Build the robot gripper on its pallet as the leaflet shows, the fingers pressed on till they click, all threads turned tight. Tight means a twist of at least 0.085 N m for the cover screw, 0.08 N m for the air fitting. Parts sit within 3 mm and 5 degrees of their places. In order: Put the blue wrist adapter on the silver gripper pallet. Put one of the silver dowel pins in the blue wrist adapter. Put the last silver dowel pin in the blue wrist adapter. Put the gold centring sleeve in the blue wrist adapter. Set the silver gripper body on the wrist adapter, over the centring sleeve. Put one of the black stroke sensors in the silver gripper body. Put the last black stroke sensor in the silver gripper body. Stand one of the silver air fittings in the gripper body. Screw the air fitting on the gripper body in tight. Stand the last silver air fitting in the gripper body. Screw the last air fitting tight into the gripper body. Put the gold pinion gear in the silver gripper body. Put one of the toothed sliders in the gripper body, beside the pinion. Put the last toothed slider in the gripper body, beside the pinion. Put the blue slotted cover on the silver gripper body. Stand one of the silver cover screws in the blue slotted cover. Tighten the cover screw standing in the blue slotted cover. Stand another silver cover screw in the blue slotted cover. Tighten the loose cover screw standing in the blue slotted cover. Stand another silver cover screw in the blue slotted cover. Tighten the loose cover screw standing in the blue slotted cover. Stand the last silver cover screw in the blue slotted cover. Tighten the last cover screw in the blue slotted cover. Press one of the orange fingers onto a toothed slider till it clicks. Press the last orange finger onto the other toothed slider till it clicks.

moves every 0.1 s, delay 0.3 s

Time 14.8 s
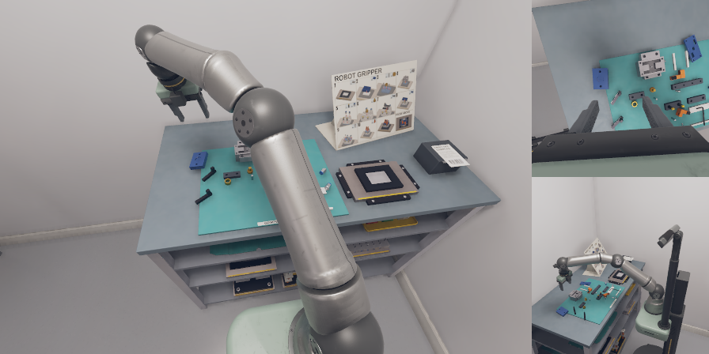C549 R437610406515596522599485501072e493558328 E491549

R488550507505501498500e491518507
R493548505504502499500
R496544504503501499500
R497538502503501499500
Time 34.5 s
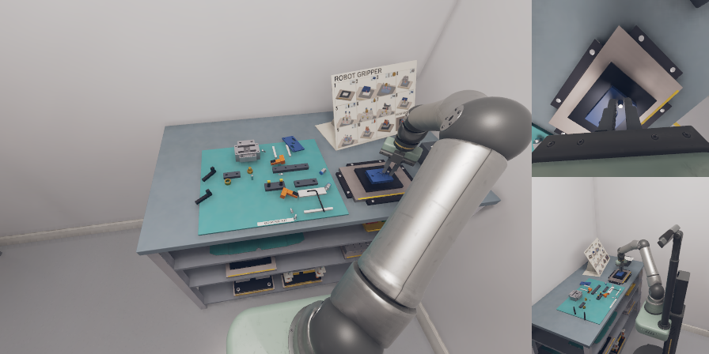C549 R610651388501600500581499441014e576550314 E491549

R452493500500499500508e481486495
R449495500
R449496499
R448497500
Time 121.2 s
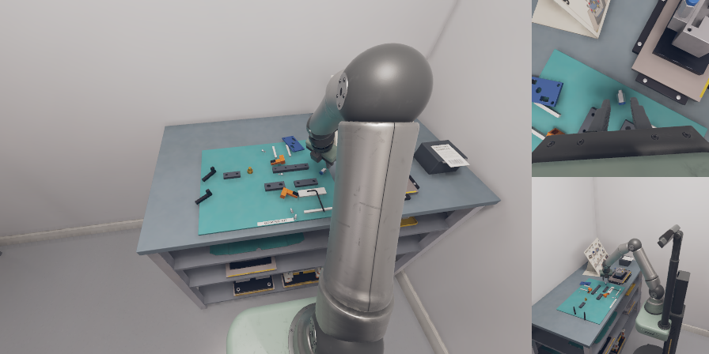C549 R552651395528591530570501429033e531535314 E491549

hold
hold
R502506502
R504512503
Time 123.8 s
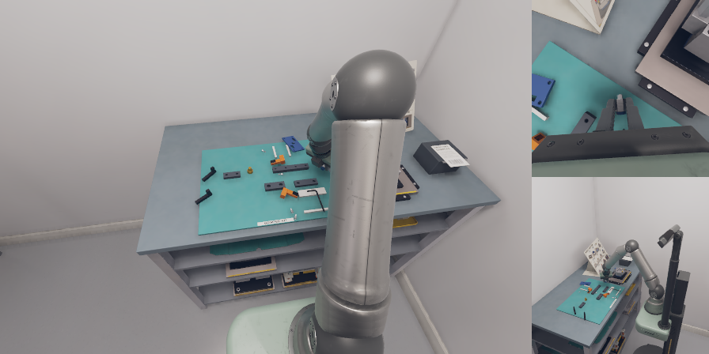C549 R554655397528591530572500431018e532537317 E491549

R505461499507514521500
R508458500508517527500
R514458501508518530500
R522460501507518530500
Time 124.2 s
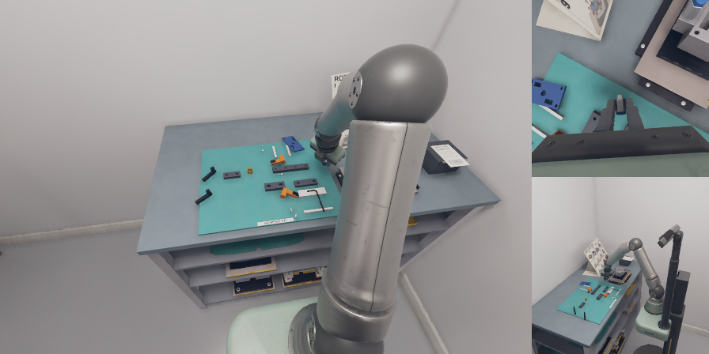C549 R556643397512593534557522421018e540532308 E491549

R530468502504518531500
R538475502503518532500
R544484502501518533500
R546491502500517534500
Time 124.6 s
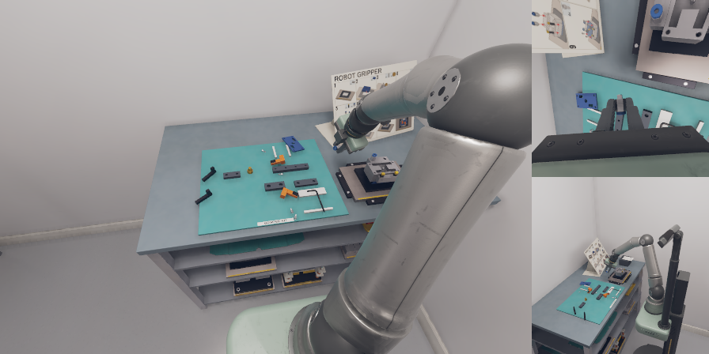C549 R564628397485589542523545413018e557530296 E491549

R547498502498516534500
R547502502496515534500
R546507502495513534500
R544512501494511533500e550547507
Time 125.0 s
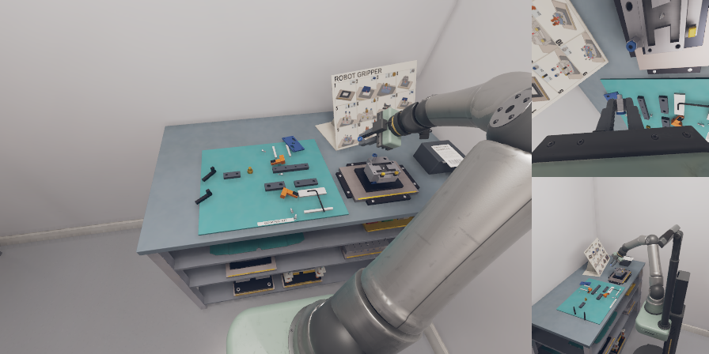C549 R587624398452572550471541414018e577539296 E491549

R536517501493509529500e543548507
R527521501493507525500
R516523501495505518500
R509523500497503512500
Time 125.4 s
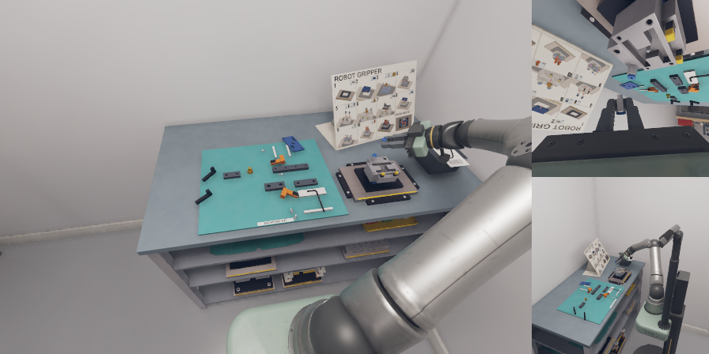C549 R602628399433552553446516417018e597558299 E491549

R503519500
R501515500
R500508500500500500500
R500503500
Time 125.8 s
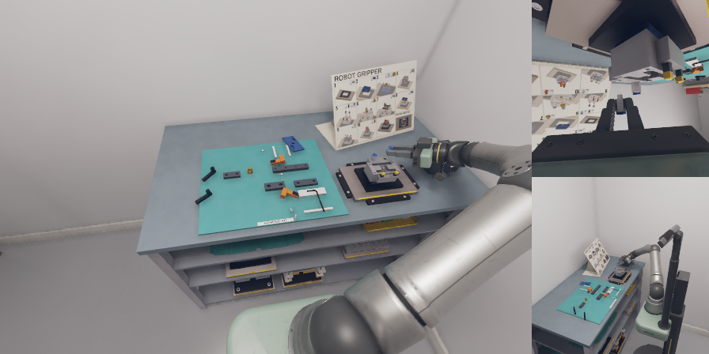C549 R607638399426540554441500419018e605571302 E491549

hold
hold
R500501500
R500503499
R500504499
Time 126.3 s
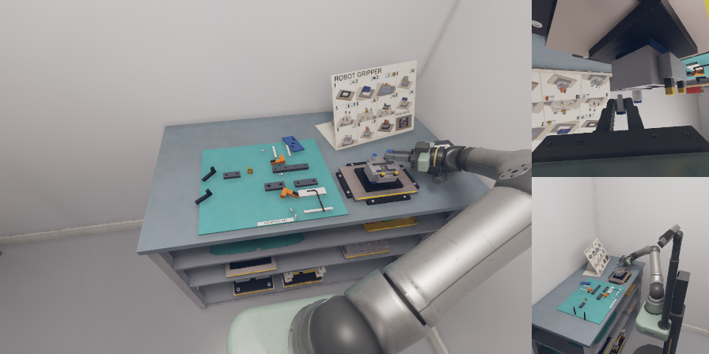C549 R607640399426540554441500419018e606572302 E491549

R500505500
R500505500
R500504500
R500502500
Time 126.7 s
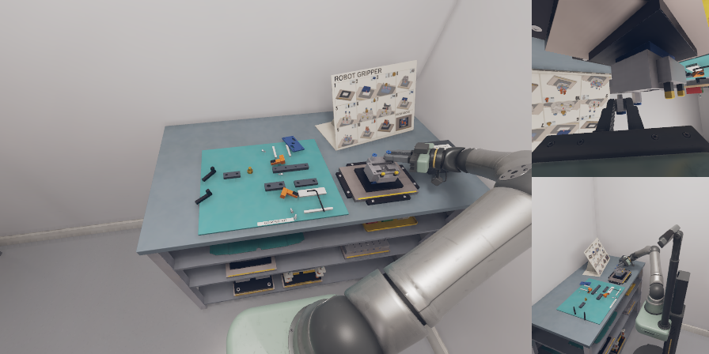C549 R607642399426540554441500419018e606573302 E491549

R500501500
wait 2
R500501500500500500510
R500501500500500500507
hold
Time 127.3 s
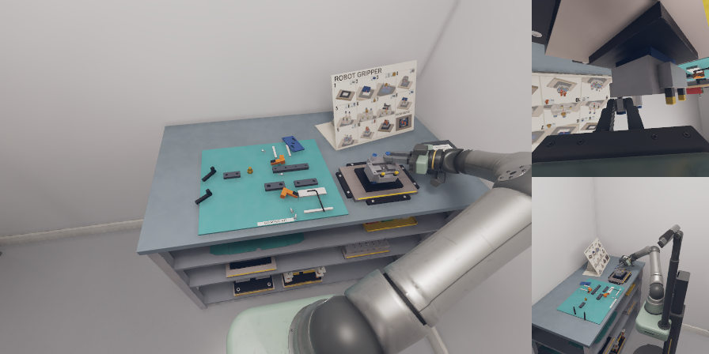C549 R607642399426540554441500419018e606573302 E491549

hold
R502496498
R506488496
R507486495506496493500
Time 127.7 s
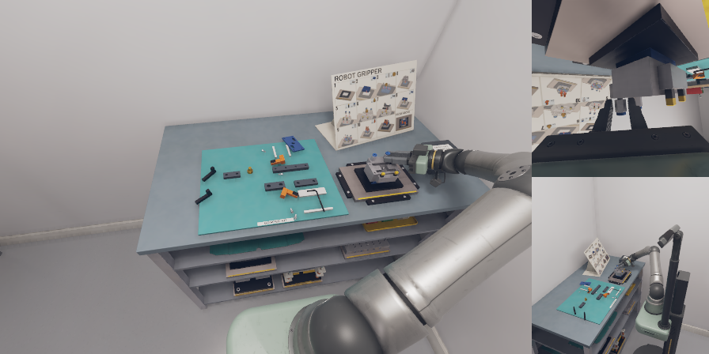C549 R607643399426540554441500420025e606573302 E491549

R504492497514489482500
R500497500519484476500
R499499501521482474500
R500500500520481474500
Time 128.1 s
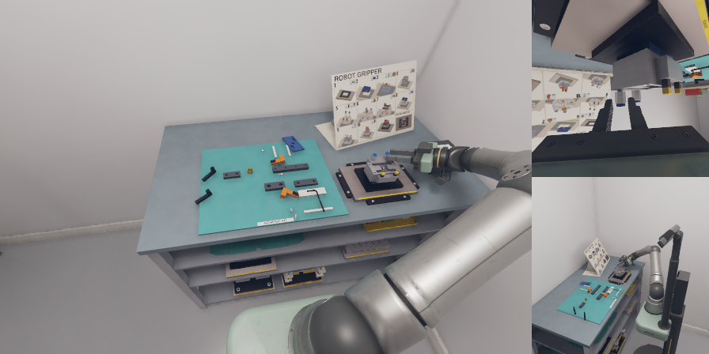C549 R610639397427543554445510417025e605570301 E491549

R500499499519481474500
R500498500519479475500
R500498500519478476500
R500499501518477476500
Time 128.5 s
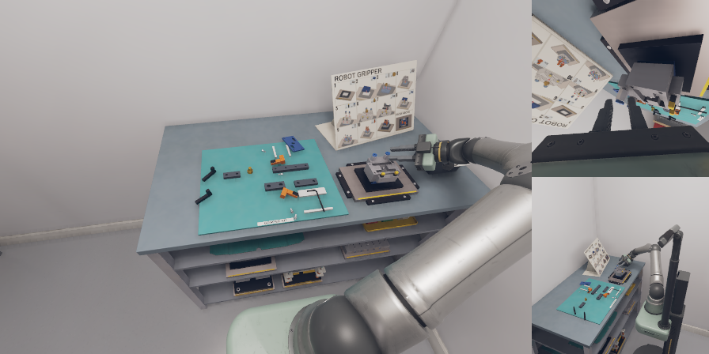C549 R609638397433557549487556418025e603566300 E491549

R500499500517476476500
R500499500516475477500
R500499500516475478500e499496497
R499498500515474478500
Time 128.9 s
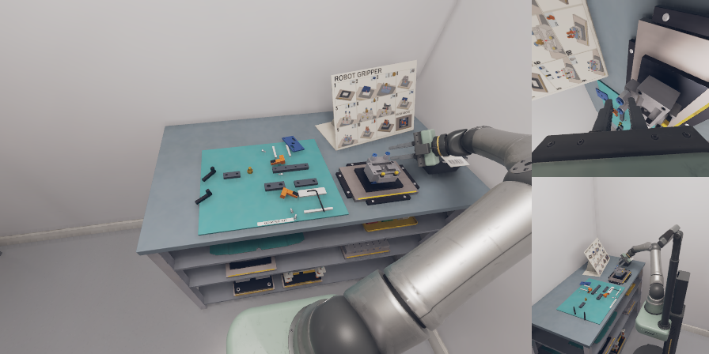C549 R609637397439566544531571437025e602564300 E491549

R500499500514473478500
R499499501513472479500
R500499500513471480500
R500499500512470480500
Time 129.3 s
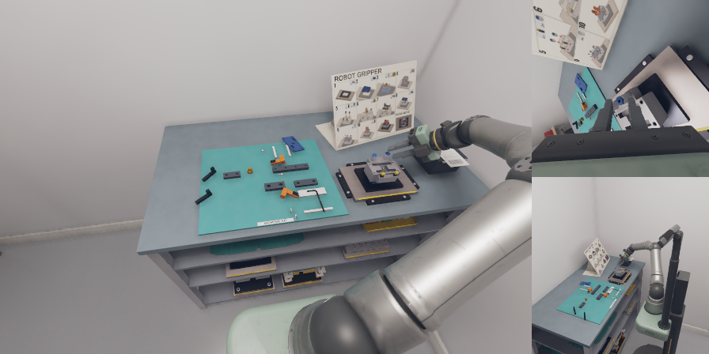C549 R609637397448577538577561481025e600562299 E491549

R499499500511470481500
R499499501510469482500
R500499500509468482500
R500499501508468483503
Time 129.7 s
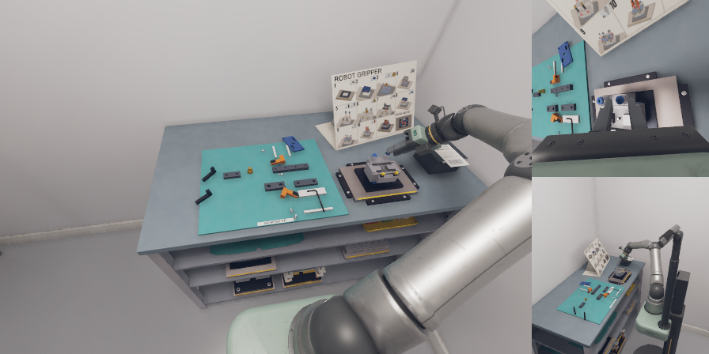C549 R609636397457585531589534529025e599560300 E491549

R499499501508467483500
R499500501507467484500
R499499500505467485500e499502503
R499499500504466486500
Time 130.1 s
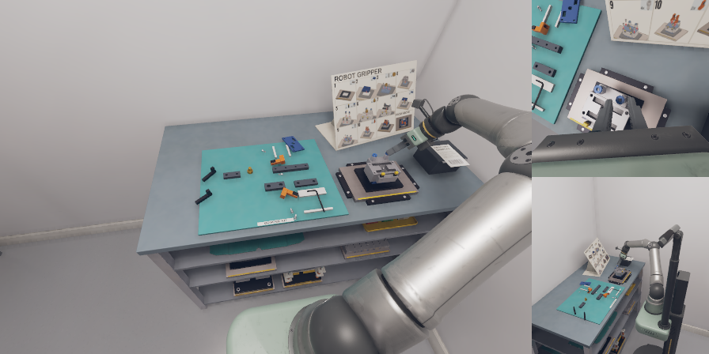C549 R609636398467591524568506573028e597559301 E491549

R499500501504465486500
R498500501503465487500
R499500501502465488500
R500500501501464488500
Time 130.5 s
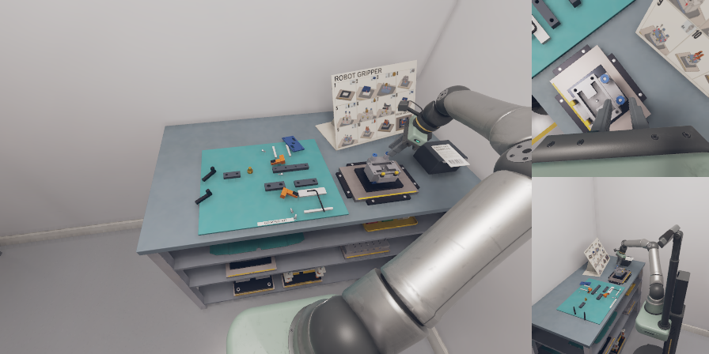C549 R608636398477596516522489597028e597560303 E491549

R499501501500464489500
R499501500499464490500
R499500501498464490500
R498501501497466492500
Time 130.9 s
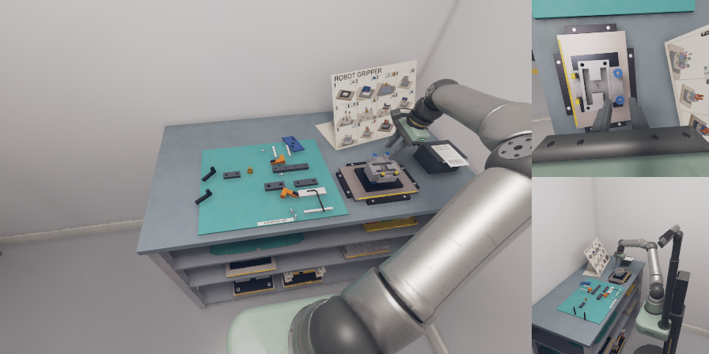C549 R608636398488599508465488593028e595561306 E491549

R499504500497472494500
R501505500498481496500e502505504
R500502500499492498500e502504502
hold
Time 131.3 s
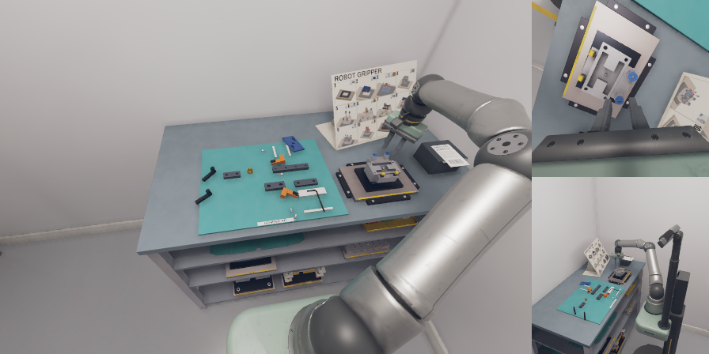C549 R608636398497600502427497568028e594562310 E491549

R500499500500500500500
hold
hold
R500505500
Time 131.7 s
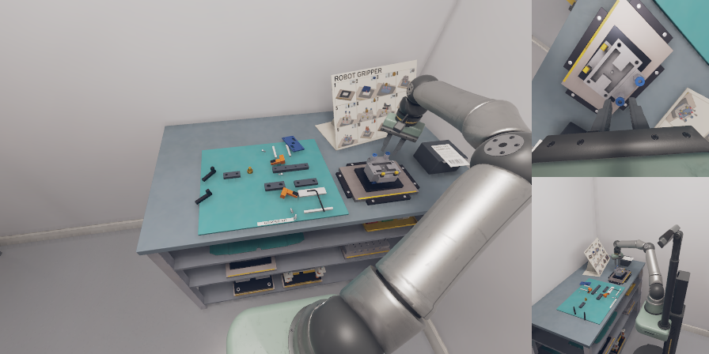C549 R608637398500600500419500559028e594563310 E491549

R500509499
R500510499
R500509500
R500509501
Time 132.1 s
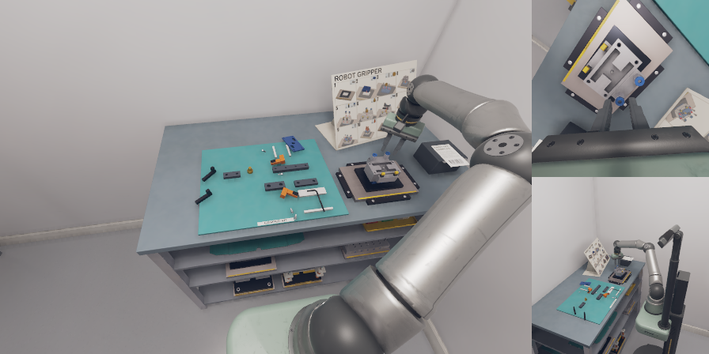C549 R608638398500600500419500559028e595564310 E491549

R500507500
R500504499
R500502500500500500492
hold
